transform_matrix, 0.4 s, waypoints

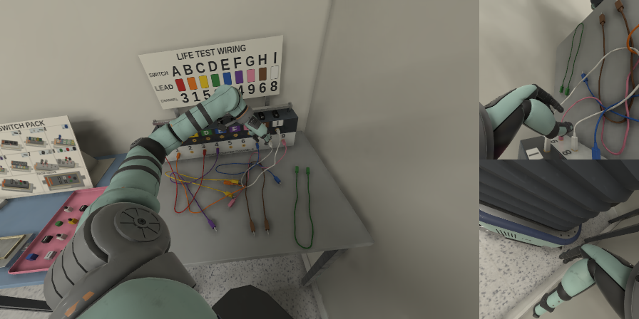R 57 -299 383, -21 -43 -88, 50 72 -47, 81, tips 13 -10 103, 18 89 104, 3 90 105. L 540 340 970, 36 10 -93, -10 99 6, 13, tips 13 -21 105, 13 -57 105, 5 -37 62. Base. Head 41 37. Camera 138 58 1346, 51 52 -69, 65 -76 -10
right matrix: -0.839 0.502 -0.211 0.057 0.541 0.725 -0.427 -0.299 -0.061 -0.472 -0.879 0.383; gripper: 0.081; thumb: 0.013 -0.010 0.103; index: 0.018 0.089 0.104; middle: 0.003 0.090 0.105
left matrix: -0.926 -0.105 0.363 0.540 -0.075 0.993 0.096 0.340 -0.370 0.062 -0.927 0.970; gripper: 0.013; thumb: 0.013 -0.021 0.105; index: 0.013 -0.057 0.105; middle: 0.005 -0.037 0.062
base: 0.000 0.000 0.000
head: 0.712 0.640

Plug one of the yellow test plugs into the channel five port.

right matrix: -0.839 0.502 -0.211 0.057 0.541 0.726 -0.425 -0.299 -0.060 -0.471 -0.880 0.383
left matrix: -0.855 0.352 0.381 0.476 0.361 0.931 -0.050 0.354 -0.372 0.094 -0.923 0.966; thumb: 0.013 -0.022 0.105; middle: 0.005 -0.037 0.061
